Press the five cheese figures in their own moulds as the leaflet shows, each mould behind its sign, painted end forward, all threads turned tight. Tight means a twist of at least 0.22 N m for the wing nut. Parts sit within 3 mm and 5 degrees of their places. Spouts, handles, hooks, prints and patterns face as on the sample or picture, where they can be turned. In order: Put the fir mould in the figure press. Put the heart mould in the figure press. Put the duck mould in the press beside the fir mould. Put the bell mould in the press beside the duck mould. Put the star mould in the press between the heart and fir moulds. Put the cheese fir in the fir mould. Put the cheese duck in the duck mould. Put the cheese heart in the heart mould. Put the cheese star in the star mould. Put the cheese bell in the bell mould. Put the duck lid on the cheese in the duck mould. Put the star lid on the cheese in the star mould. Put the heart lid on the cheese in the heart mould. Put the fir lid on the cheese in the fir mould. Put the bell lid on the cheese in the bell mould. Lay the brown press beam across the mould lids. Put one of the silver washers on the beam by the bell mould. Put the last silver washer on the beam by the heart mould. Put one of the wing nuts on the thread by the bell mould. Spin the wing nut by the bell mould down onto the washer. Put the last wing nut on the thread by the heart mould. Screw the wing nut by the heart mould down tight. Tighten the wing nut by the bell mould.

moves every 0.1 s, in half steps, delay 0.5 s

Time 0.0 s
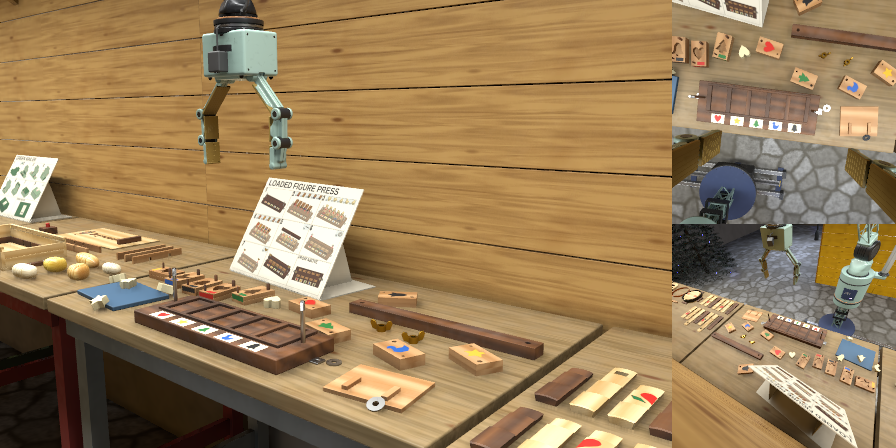C510 R459524557500600500574500432176e353402518

hold
B500497500
B500489500
B500477500
B501465500
B501456499
B500448499
B501443500
B501440500
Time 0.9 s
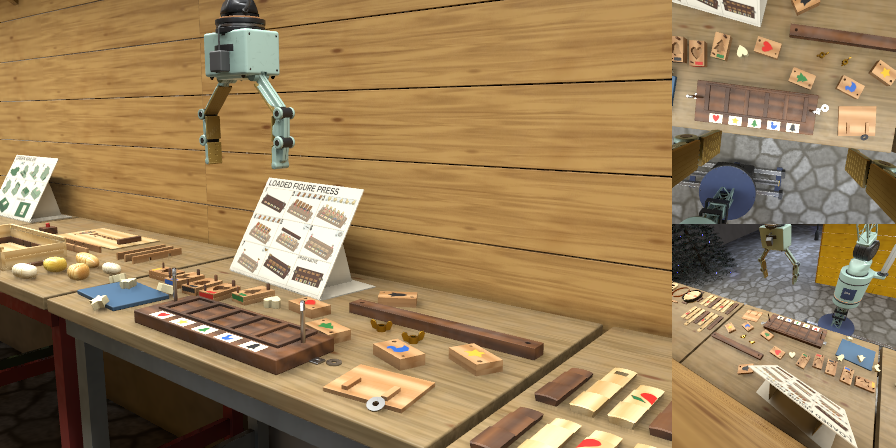C510 R461523555500600500574500432176e355402517

B501439499
B501440499
B500444500
B501450500
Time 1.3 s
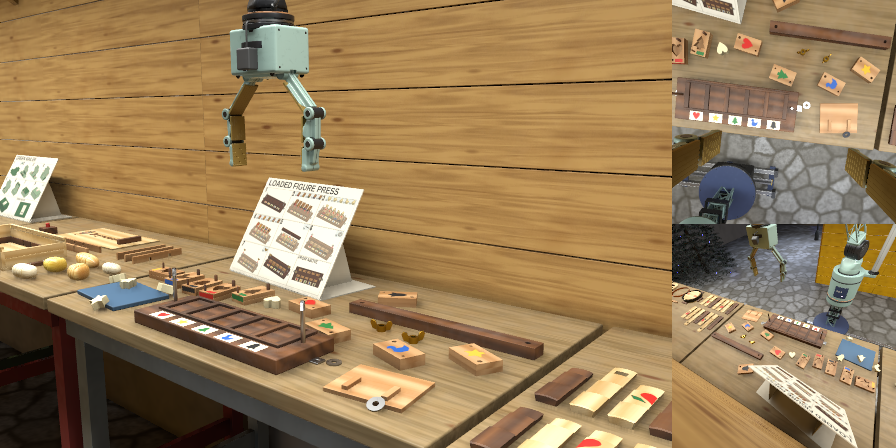C510 R476523541500600500573500432176e368402505

B501457499
B500466499
B501483500
hold
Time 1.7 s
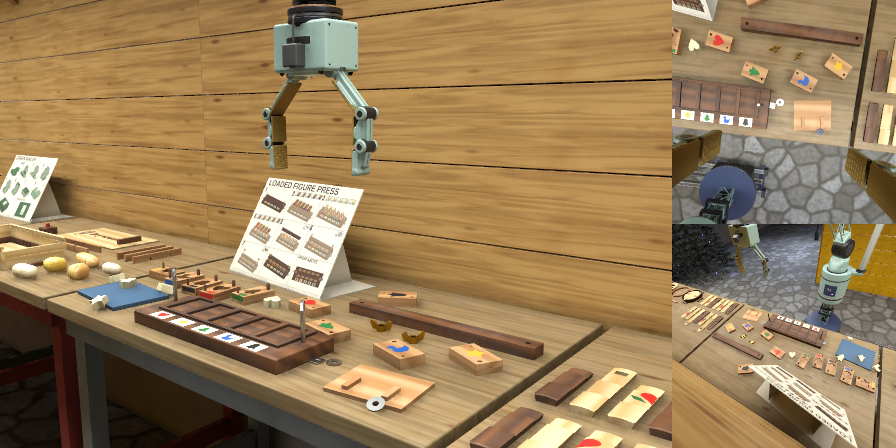C510 R496524523500600500573500432176e388402487

hold
hold
hold
hold
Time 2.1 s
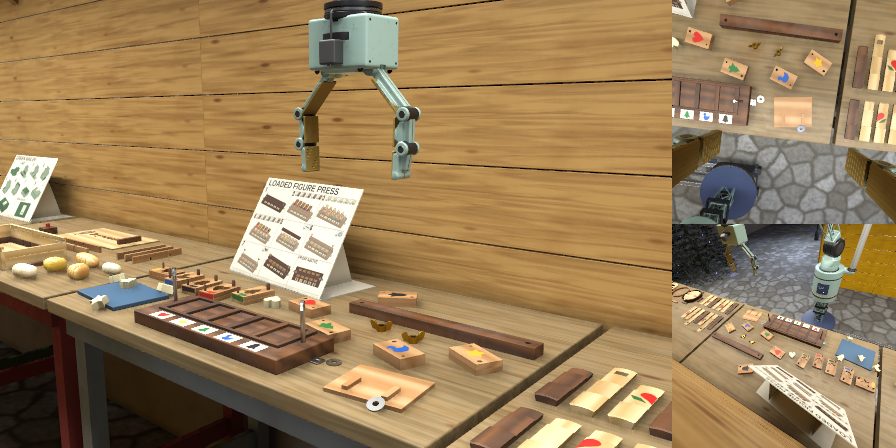C510 R509523511500600501573501432176e403402474

hold
hold
R499500502500500500460
R495506511500500500460
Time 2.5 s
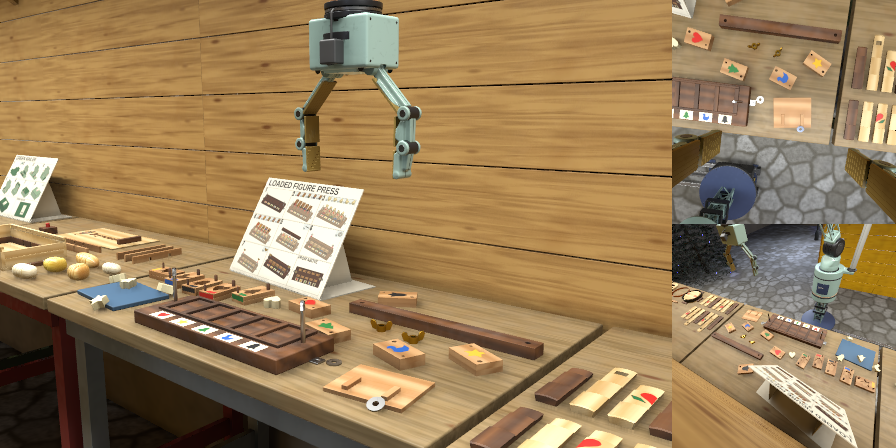C510 R508524512500600500573500432176e403402474

R488514527500500500460
R478528554500502500460
R468538576500502500460
R460548594500502500460
R455552600500502500460
R455554605501502498460
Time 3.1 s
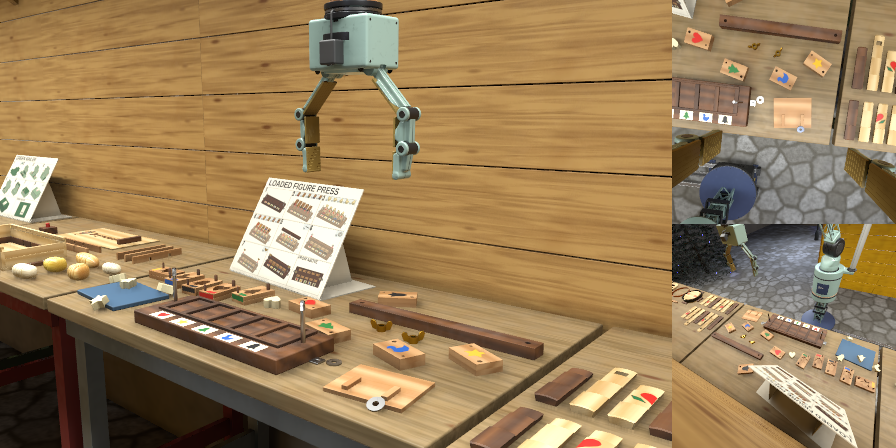C510 R508524513500600500573500432170e403402474

R454556607503502499467
R453554606502502501500
R455552605502502501500
R455554605502504501500
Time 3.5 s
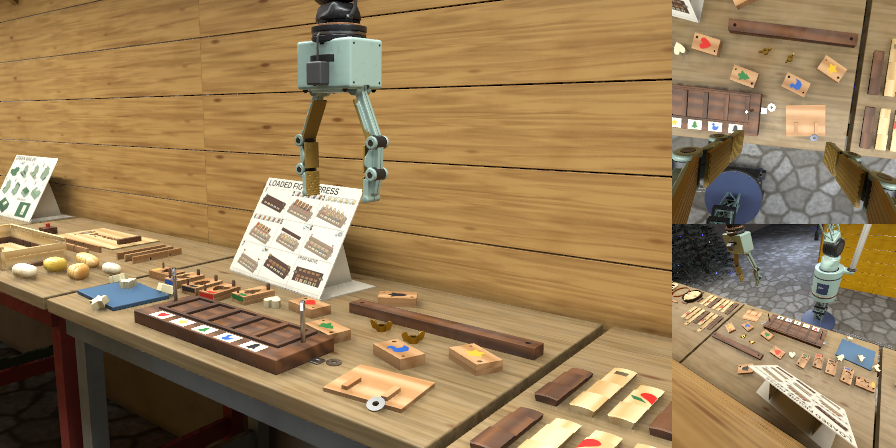C510 R502532528500600500572500431117e402404482

R455554605
R455554605504502500500
R455554607504502500500
R455554605504502500500
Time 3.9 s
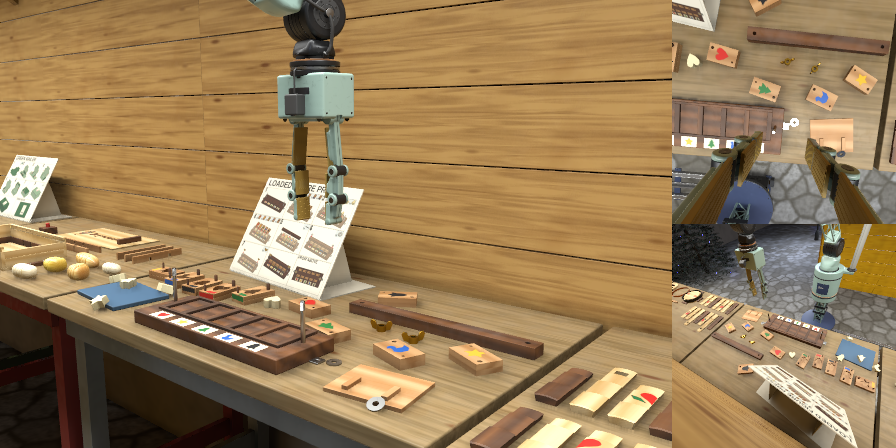C510 R492544551500600499571499430069e401408496

R457554606504502500500
R455556605504502500500
R455554605504502500500
R455554605503502499500
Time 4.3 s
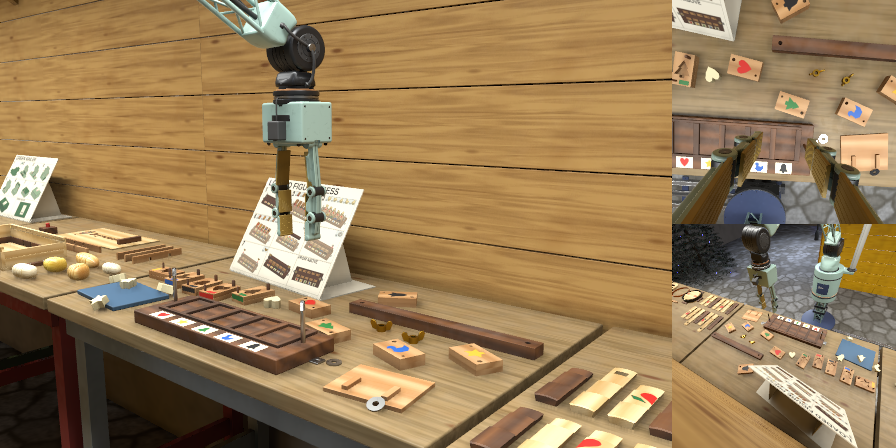C510 R482556574500600498569499428069e400416511

R455554605503502499500
R455554605504502500500
R457556606504504500500
R458556604
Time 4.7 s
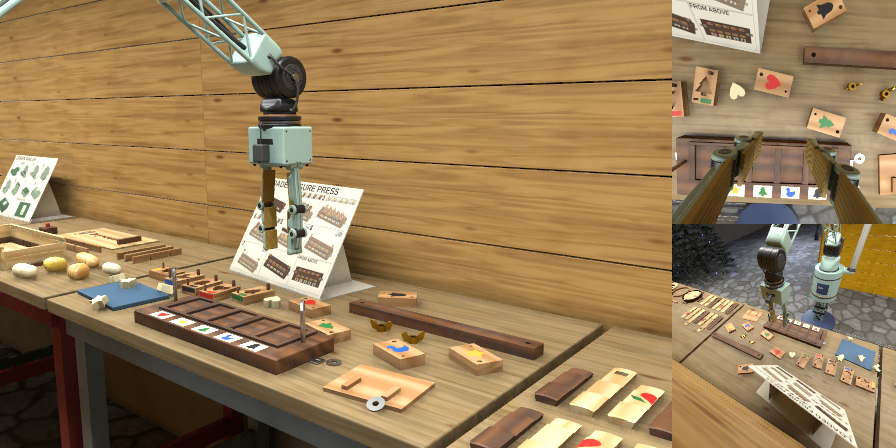C510 R472568597500600498568499427069e398425527

R460556598504502500500
R468552582
R476546564
R485532539
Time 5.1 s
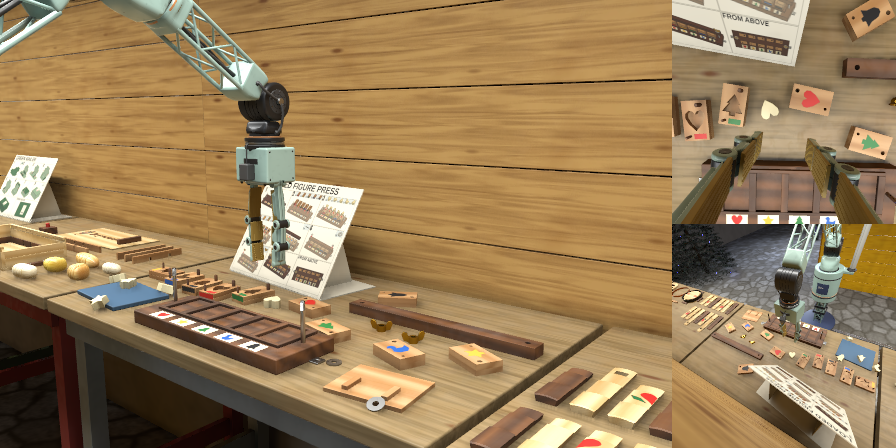C510 R461579620500600498567499425069e396438542

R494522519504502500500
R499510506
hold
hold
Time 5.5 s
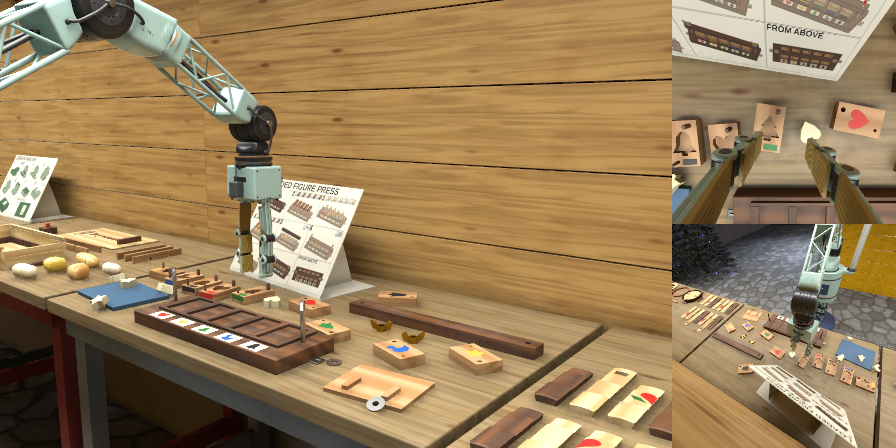C510 R453591641500600498565499424069e392454557

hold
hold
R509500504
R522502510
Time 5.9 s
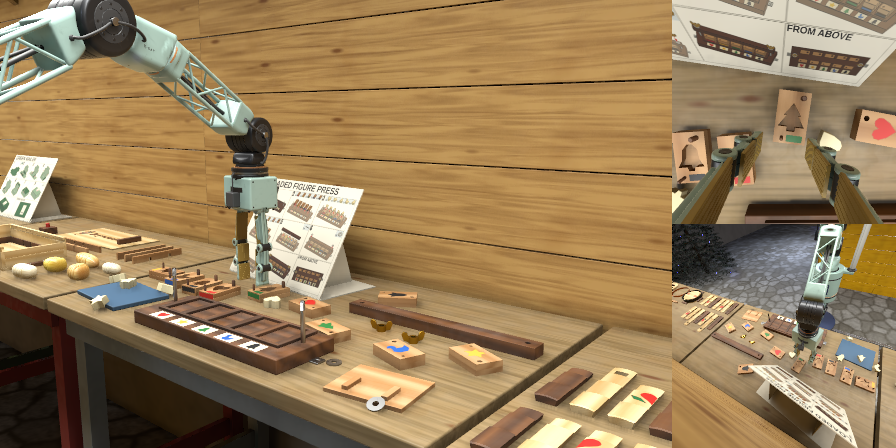C510 R450597647500600499564499424069e392459561

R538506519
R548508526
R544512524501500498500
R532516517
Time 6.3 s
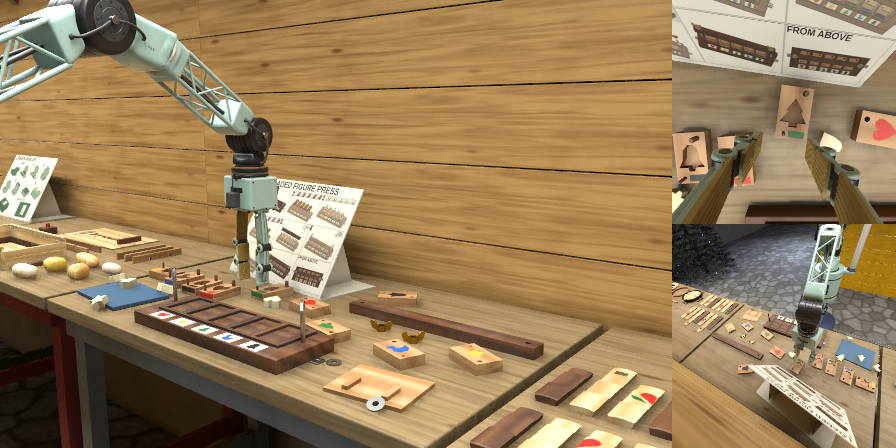C510 R450597647500600500565500424069e392458560

R516524507
R505534502
R500530500
R500520500
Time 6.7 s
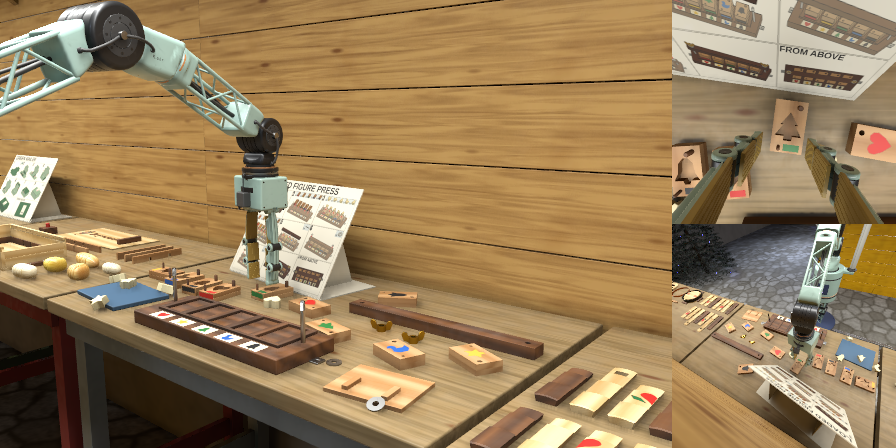C510 R457597651499600499564500424069e396467562

R500510500
R500504500
hold
hold
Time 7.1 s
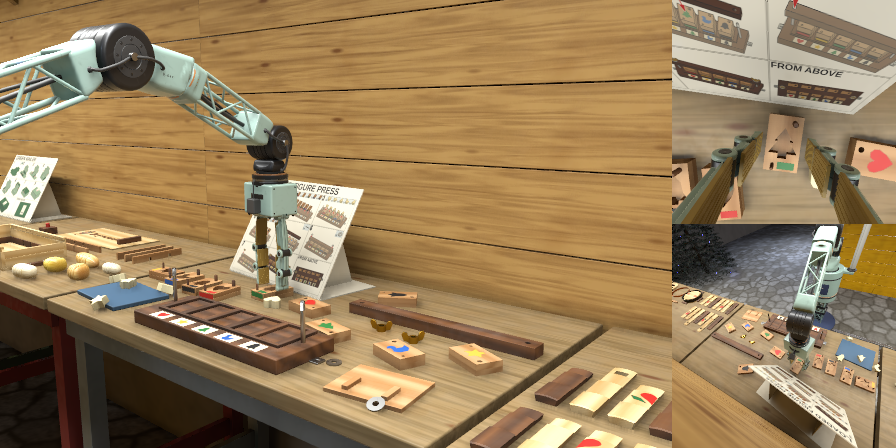C510 R462603653500600499564500424069e398474564

R500500500500500500477
hold
hold
hold
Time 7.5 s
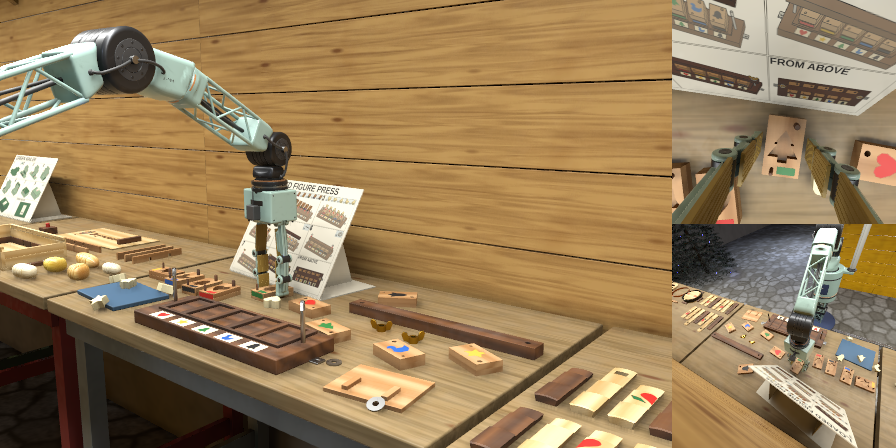C510 R462606653500600500564500424069e399475564

hold
hold
R500494500
R500482500
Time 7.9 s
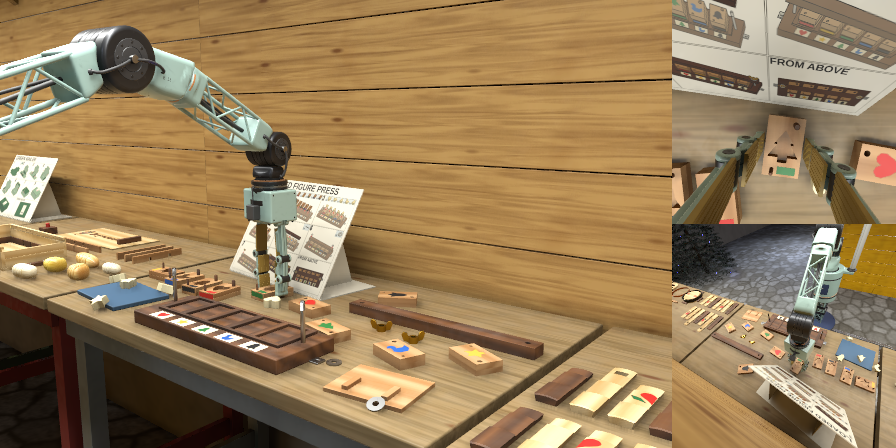C510 R462605653500600500564500424056e399475564

R499466493
R496452479500498500500
R490450454500496500500
R483456420499496502500
R480470399499494502500
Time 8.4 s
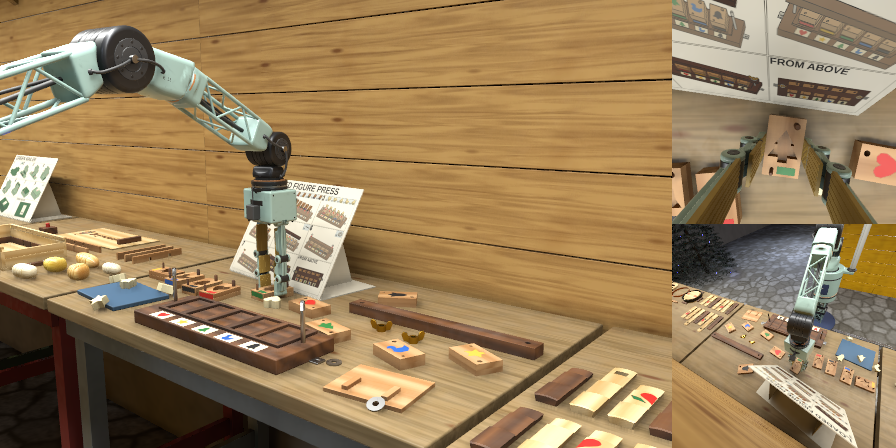C510 R462605653500600500564500424055e398475564

R476480386497494503500
R475486384497494503500
R476492382494494504500
R476490382494494504500
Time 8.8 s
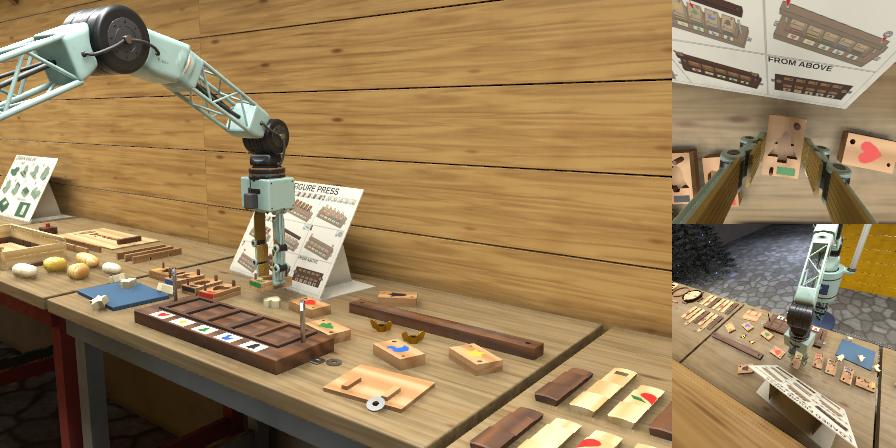C510 R461597648501600500566500425055e397464560

R477494385495494502500
R476496391495494502500
R480498401495494502500
R485502421
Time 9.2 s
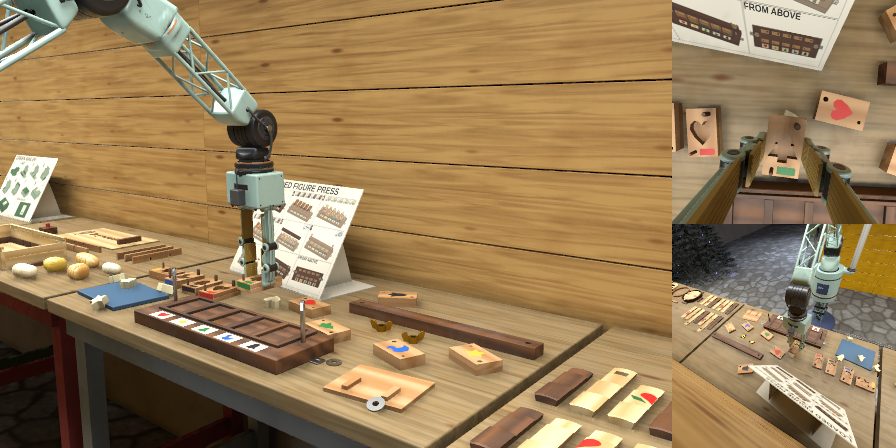C510 R456592624502600502569501428055e394441546

R488506438495496502500
R491510457
R495512476
R498510490
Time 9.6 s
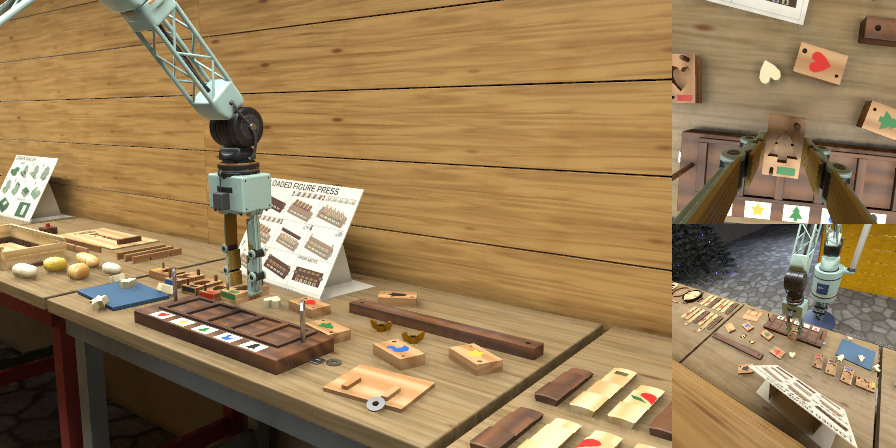C510 R451591599502600502572500431055e392426533

hold
R500500500
hold
hold
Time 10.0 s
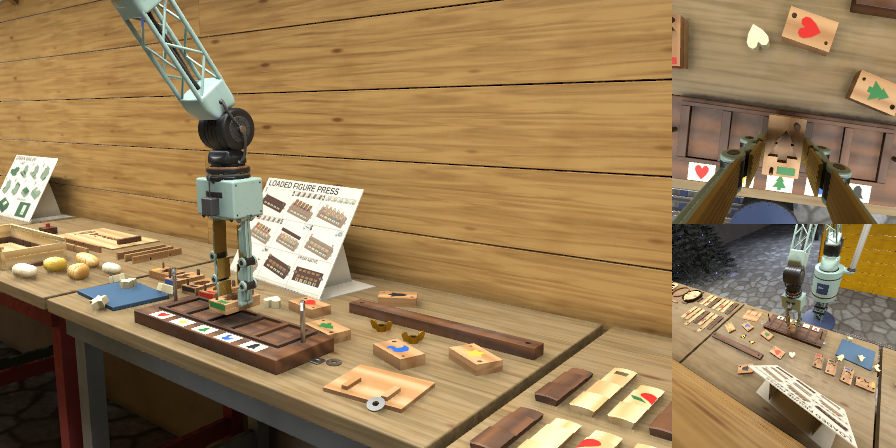C510 R448592585501600501574500433055e392420526

R500506500
R500510500
R500514500
R500514500
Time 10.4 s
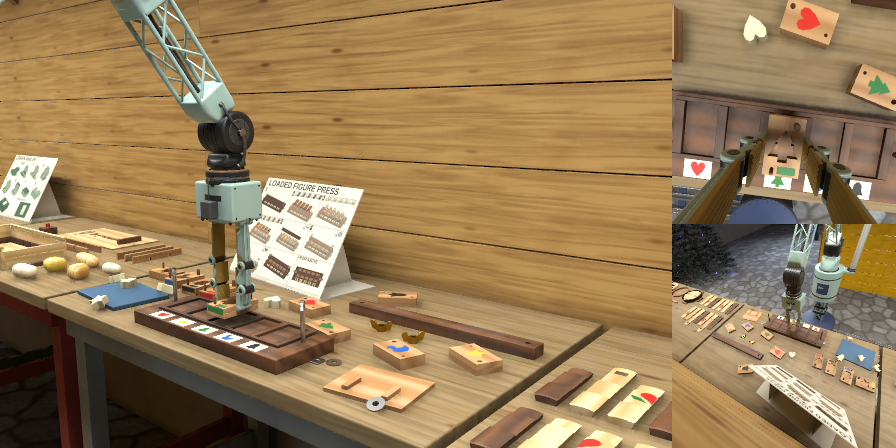C510 R447593583501600500574499433055e392421526

R500514500
R500510500
R500508500
R500508500
hold
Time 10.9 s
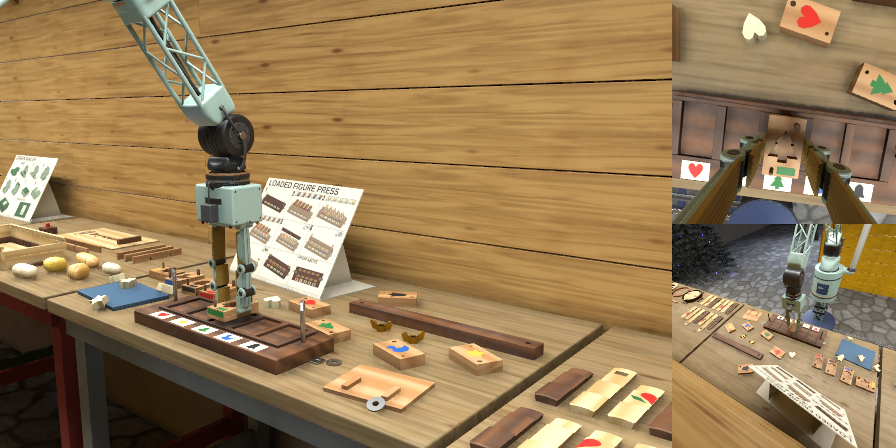C510 R447595583501600500574499433055e393422527

hold
R500502500500500500540
R500502500502500501540
R500502500500500500540
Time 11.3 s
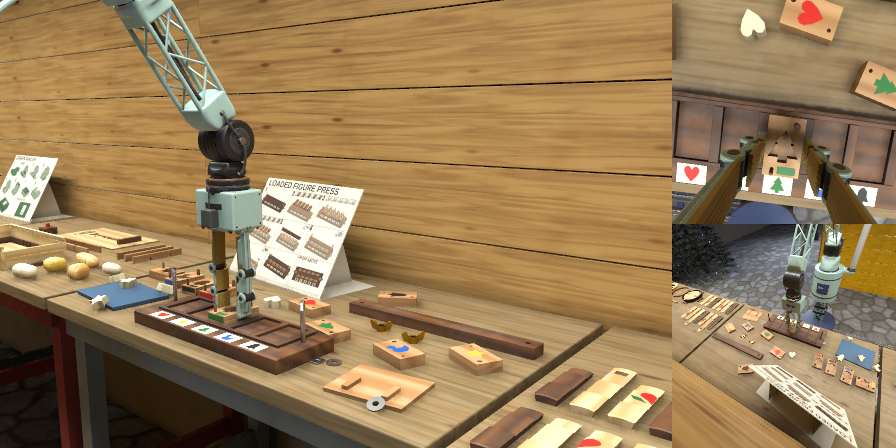C510 R447597583501600500574499433055e394423528

R500502500500500500540
R500502500500500500540
R500502500500500500540
R500500500500500500540
R500498500500500500534
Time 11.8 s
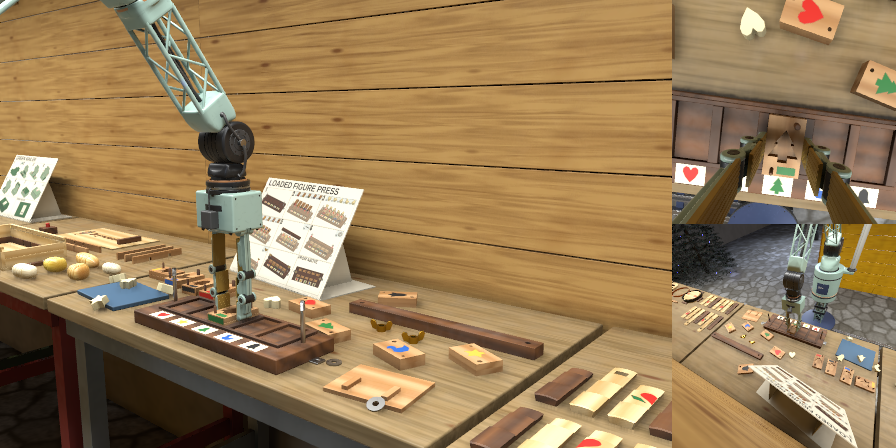C510 R447598583500600500574500433055e394423528

hold
hold
R500498500
R500488500
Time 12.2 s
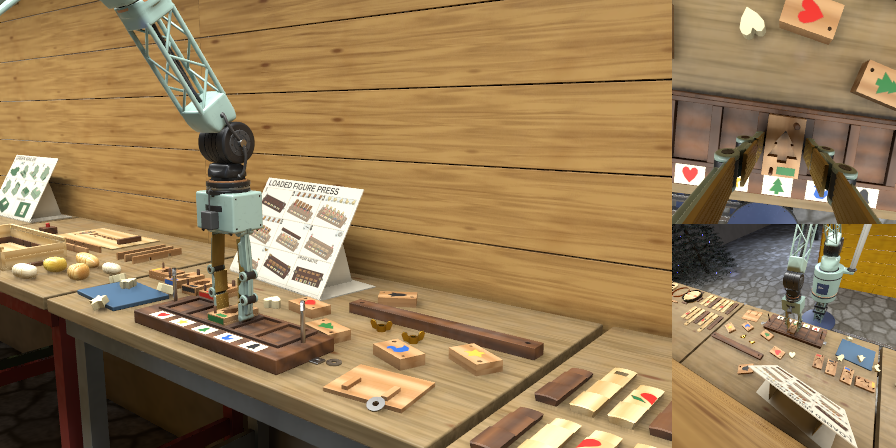C510 R447598583500600500574499433072e394424528

R499474502
R497462512502506501500
R492458527500516500500
R484464554499534502500
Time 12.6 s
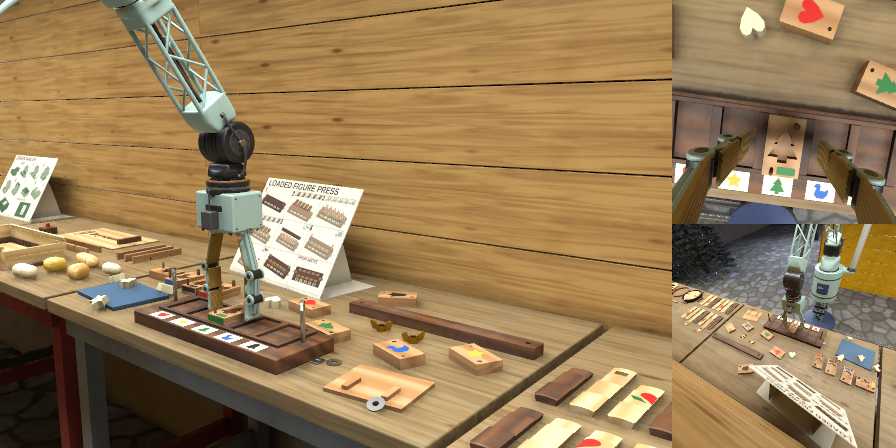C510 R447598583500600500574499433106e394424528

R478474580499548502500
R475488594500556500500
R473494600500558500500
R473498600500560500500
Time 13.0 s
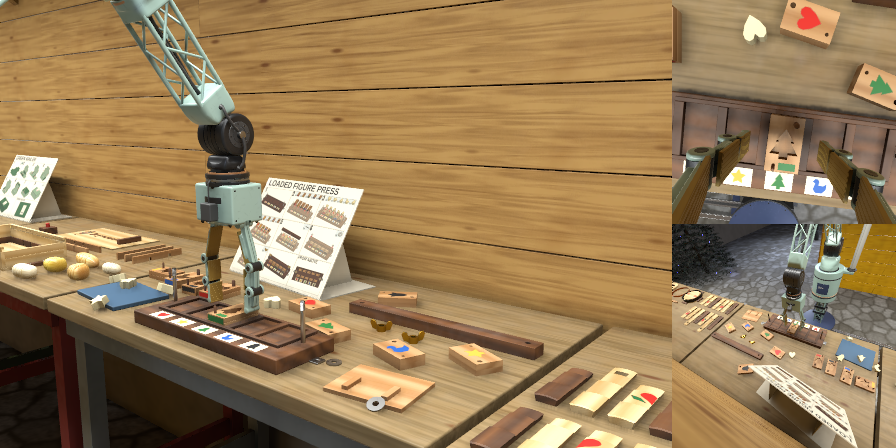C510 R447593584500600500573500432106e392421527

R475502600503560499500
R473502600503558499500
R473502600504558500500
R473506600504560500500
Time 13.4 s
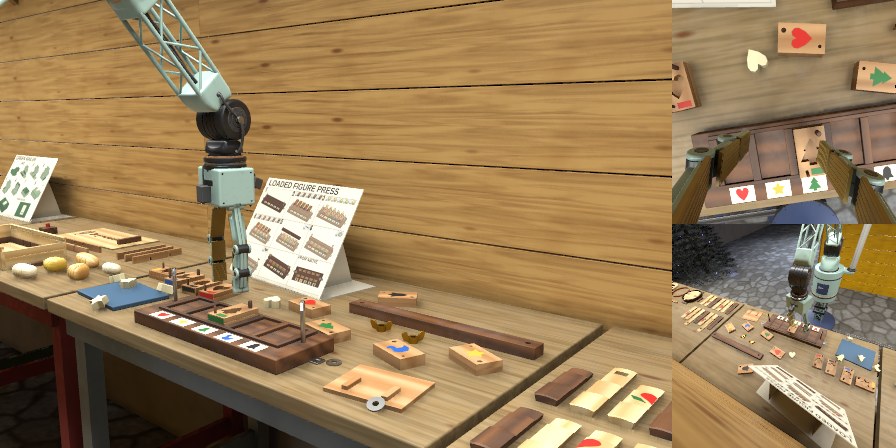C510 R443587600500600500547500412106e387422533

R474508598504558500500
R475518594503556499500
R477526586503552499500
R482536569505540498500
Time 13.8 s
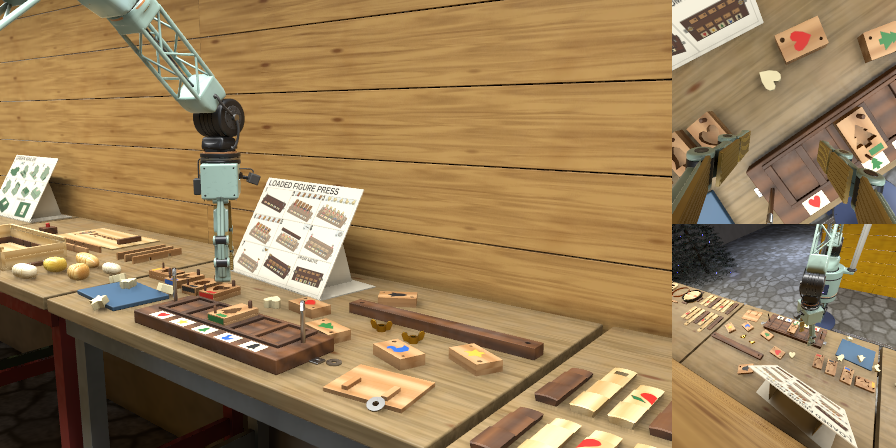C510 R437586621500600498504498400106e383431545

R490542548505528498500
R496538524504514500500
R498528510504504500500
R499512502
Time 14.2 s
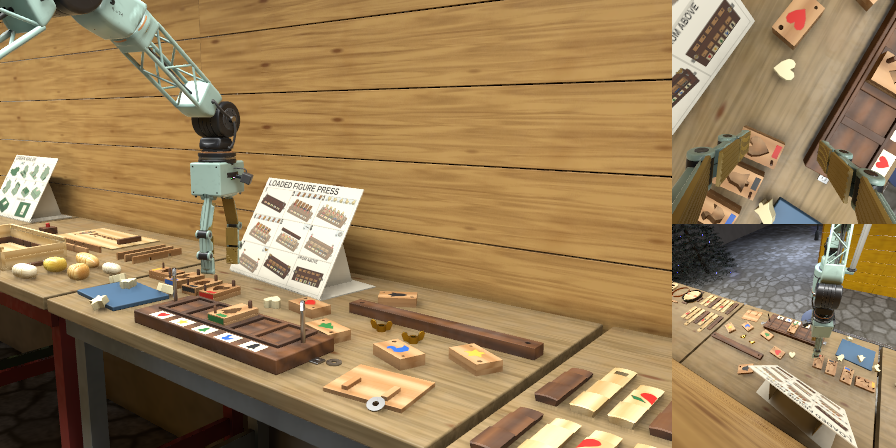C510 R431588643500600498460498409106e380443557

hold
hold
hold
R501510498
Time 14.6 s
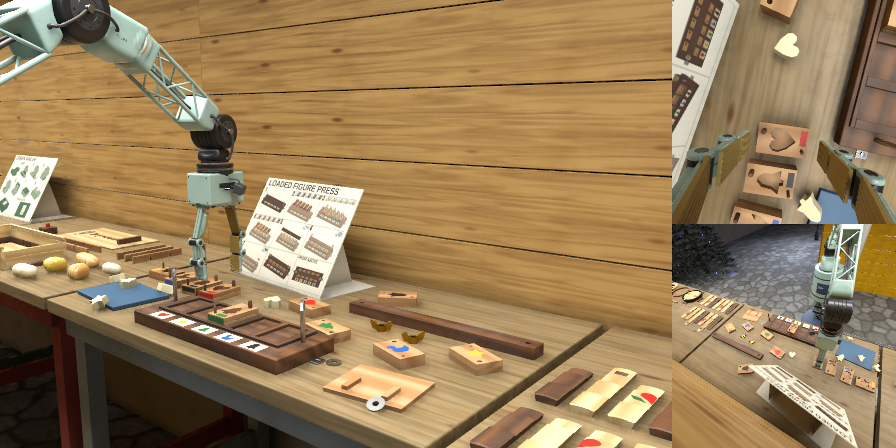C510 R428596654500600498440499420106e379453565

R501520498
R500532500
R500536500
R500532500
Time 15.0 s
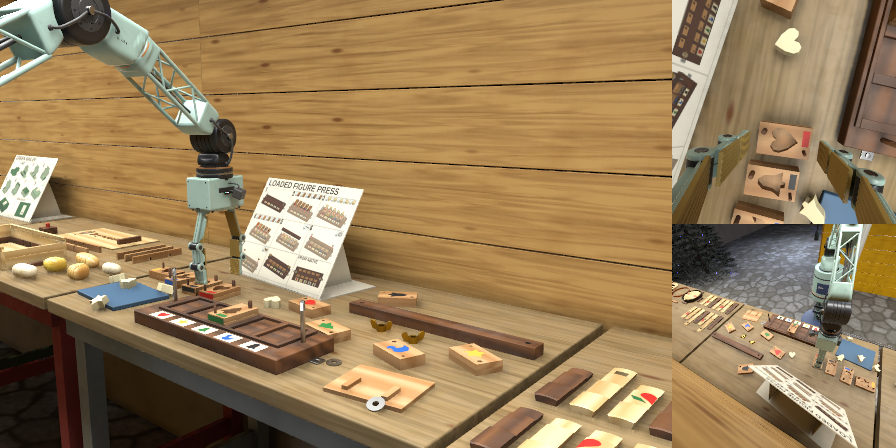C510 R428598654500600500440500420106e379453565

R500522500
R500508500
hold
hold
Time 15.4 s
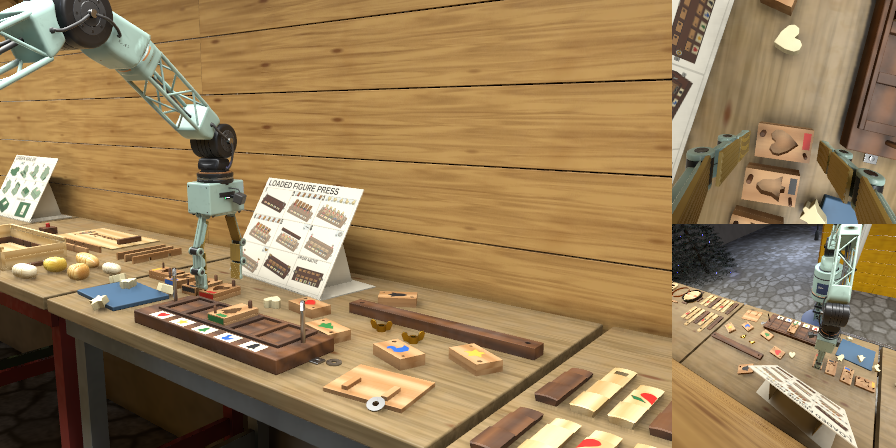C510 R428601654500600500440500420106e380455566

R500500500500500500477
R500500500
hold
hold
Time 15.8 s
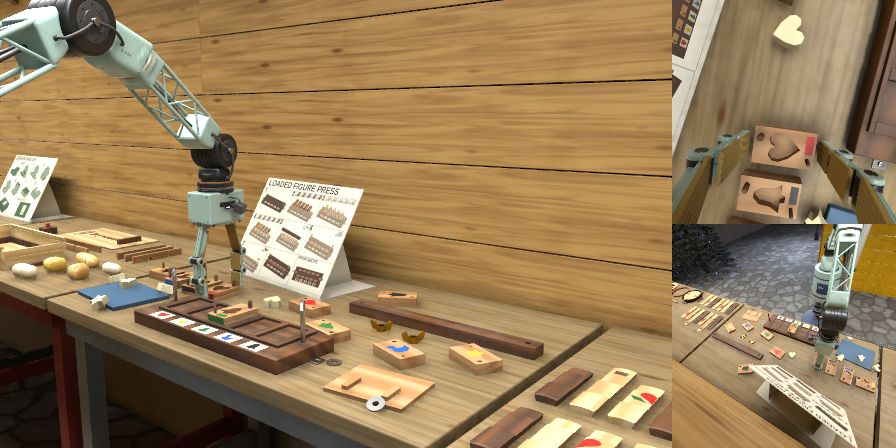C510 R428606654500600500440500420106e380458567

hold
hold
hold
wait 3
R500498500
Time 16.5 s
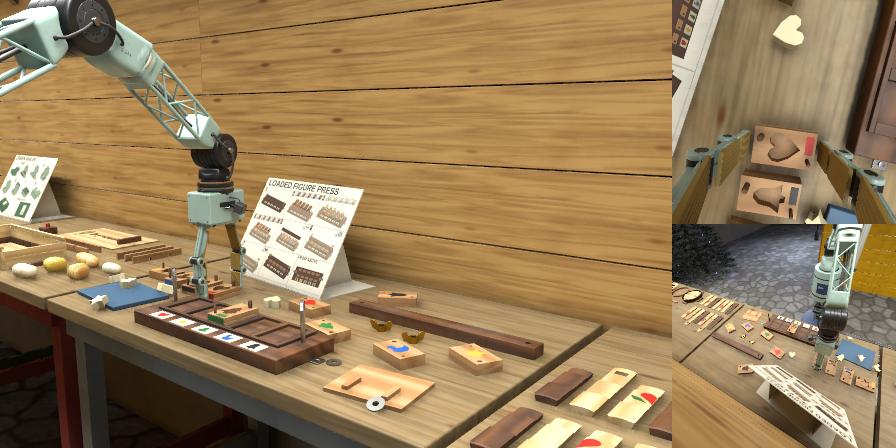C510 R428606654500600500440500420106e380458567

R500486500
R500470500500500500490
R500440496
R498416490
R495394478499502502500
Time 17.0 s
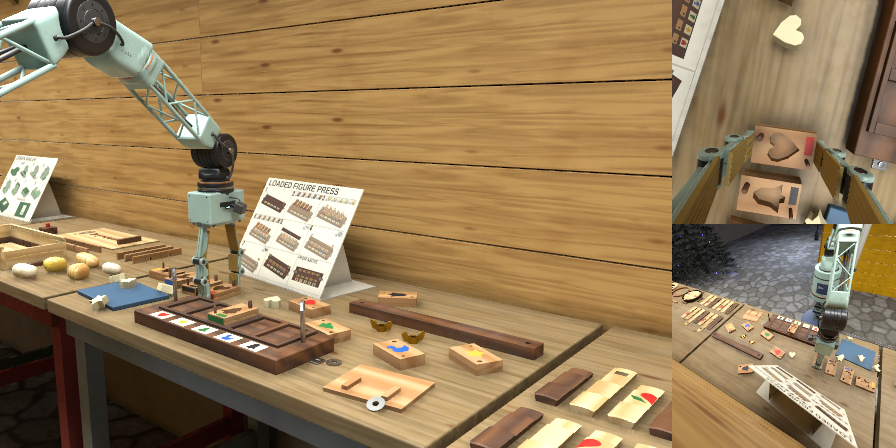C510 R428606654500600500440500420091e380458567

R493390462
R489400436497504501500
R486420415497504501500
R481454395497506501500
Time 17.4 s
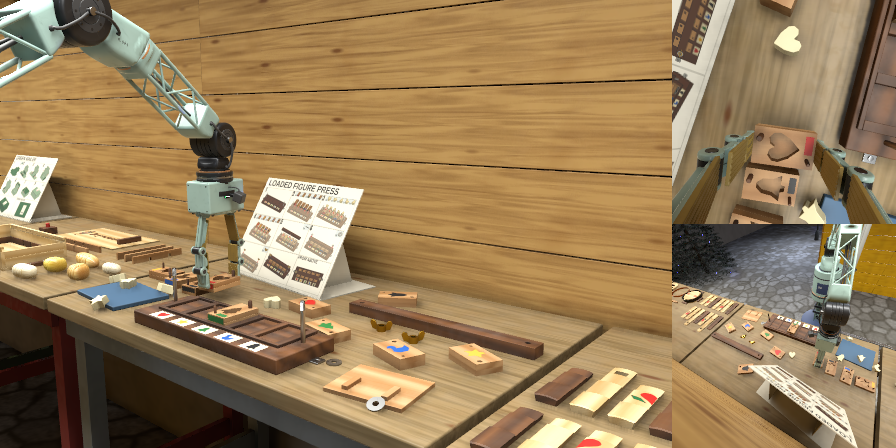C510 R428597653501600500440501420091e379454565

R479484385497506503500
R479518385494506504500
R480542393494506504500
R486568419
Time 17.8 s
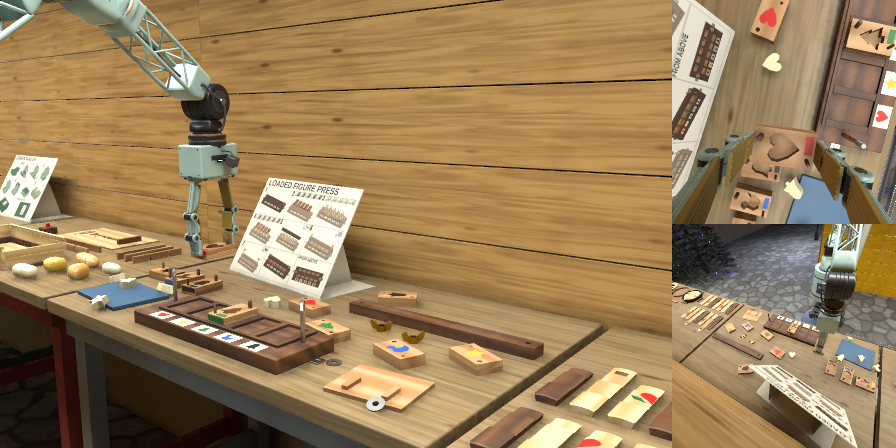C510 R426575643501600502438502422090e375435554

R490576445495502502500
R495574472
R498560486
R499540493
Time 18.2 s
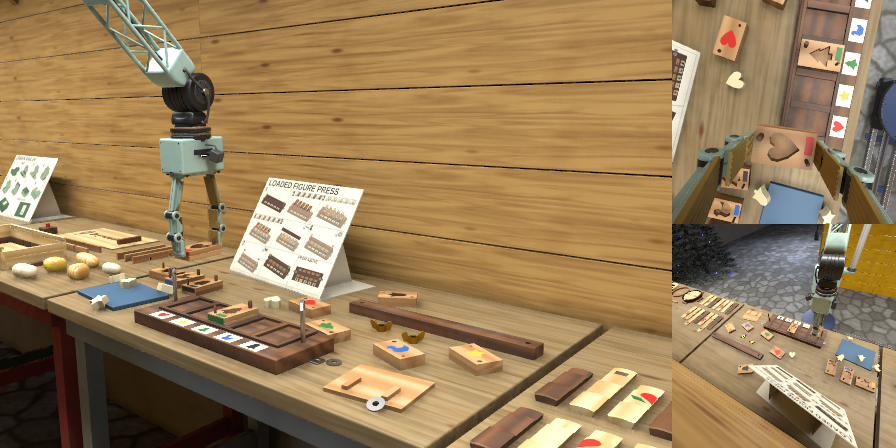C510 R422574619501600502435502424090e372418539

R499524497
hold
hold
hold
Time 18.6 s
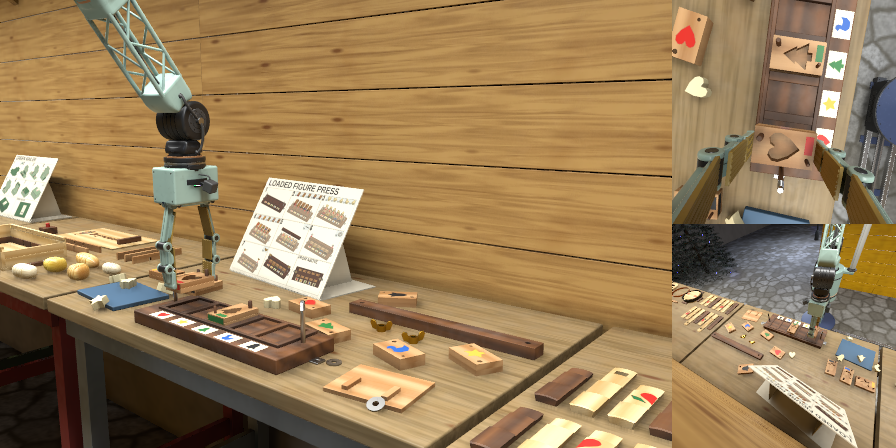C510 R420589608500600500434500425090e375419539

hold
hold
R500506500
R502512501
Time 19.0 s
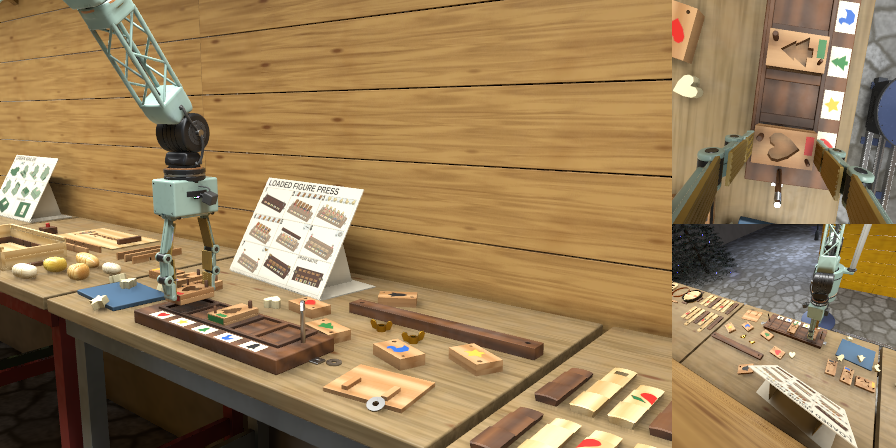C510 R420594608500600500433500425090e376422541

R502514501
R500512500
R500512500
R500510500
R500508500
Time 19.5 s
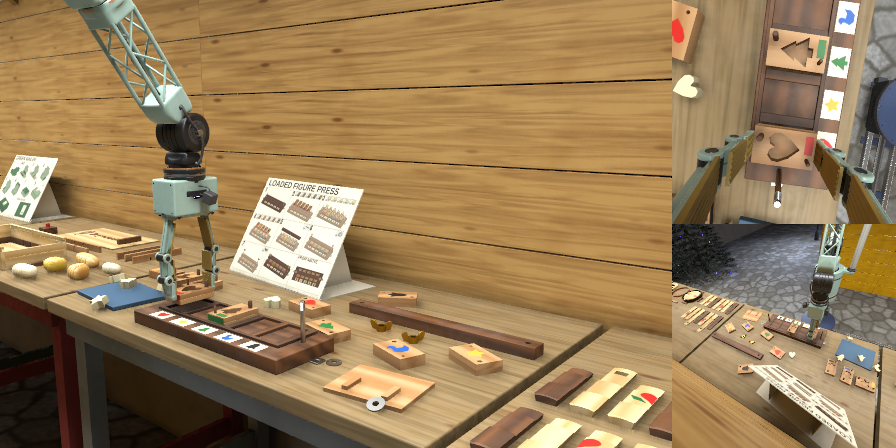C510 R420594608500600500433500425090e376423541

R500506500
R500506500
hold
hold
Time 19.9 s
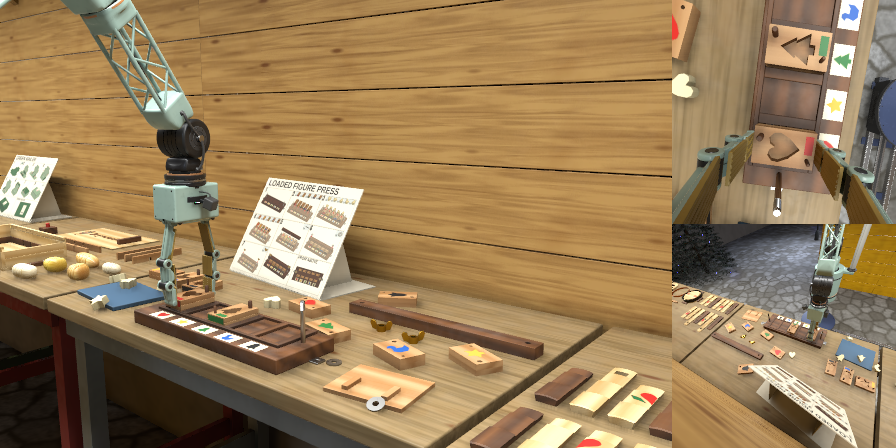C510 R420597608500600500433500425090e377424543

R500500500500500500515
hold
hold
hold
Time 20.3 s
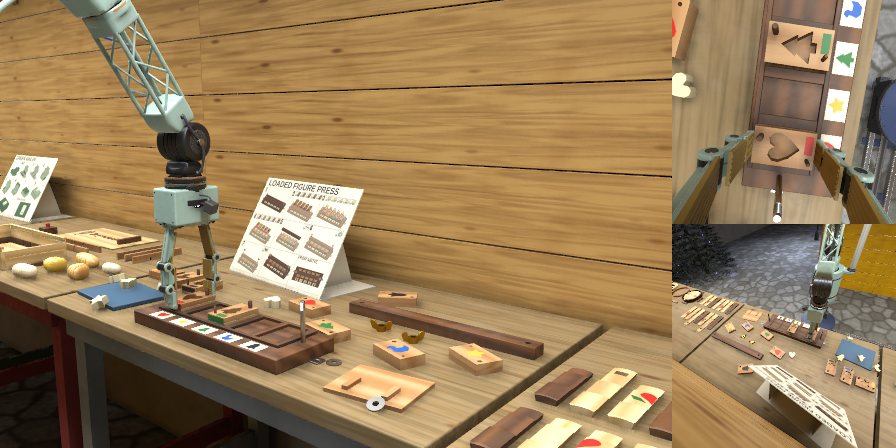C510 R420599608500600500433500425091e378425543

hold
hold
R500492500
R500480500
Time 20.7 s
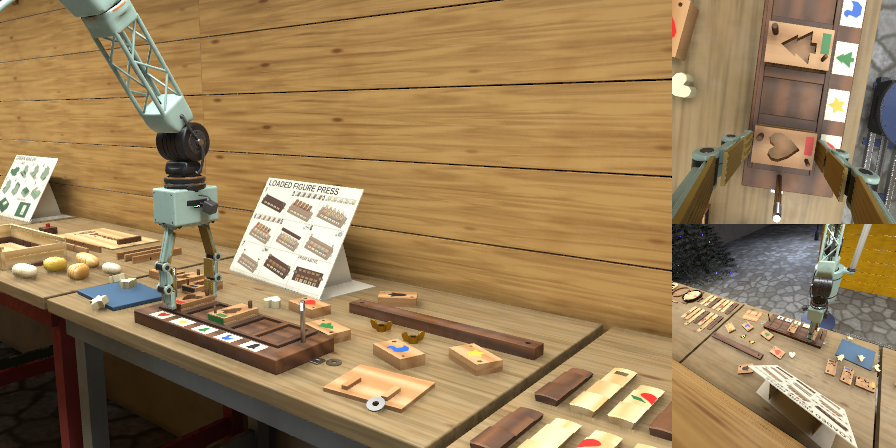C510 R420599608500600500434500425105e378425543

R498454504
R496426514
R490412537500502500500
R482420571
R473444600
R468470615500502500500
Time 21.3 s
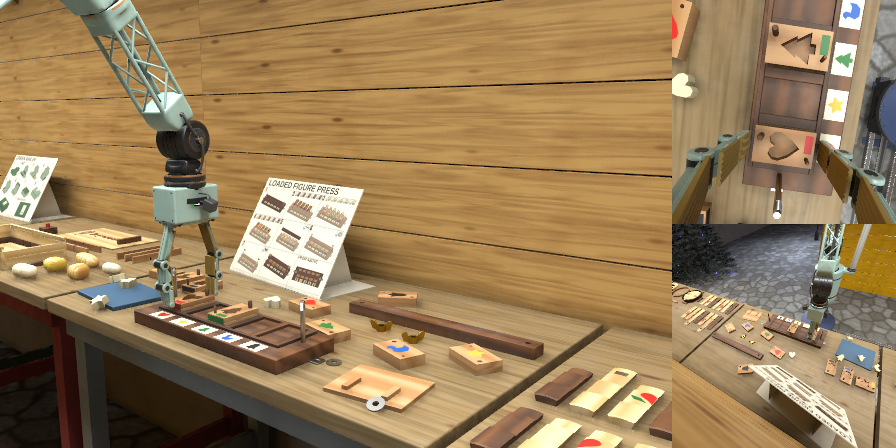C510 R420597608500600500433500425106e377424542

R469488624500504500500
R468498626
R468504626
R466506625504502500500
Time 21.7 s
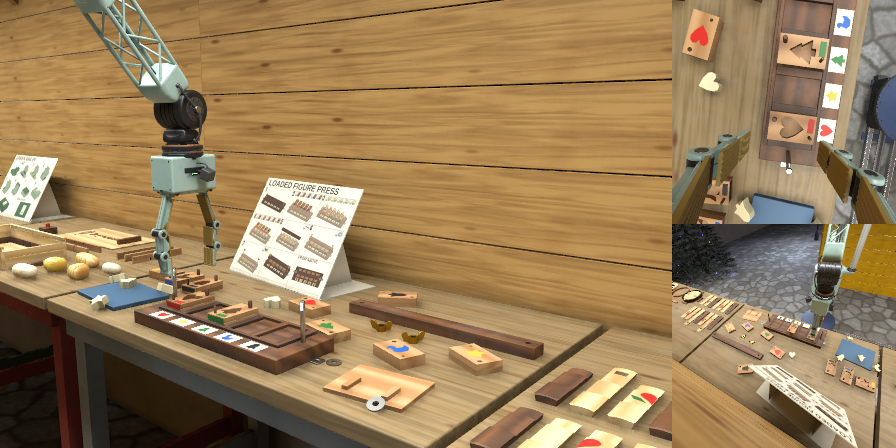C510 R418580616500600501433501426106e371418540

R466510625504502500500
R467520623504502500500
R470542616504502500500
R475566600
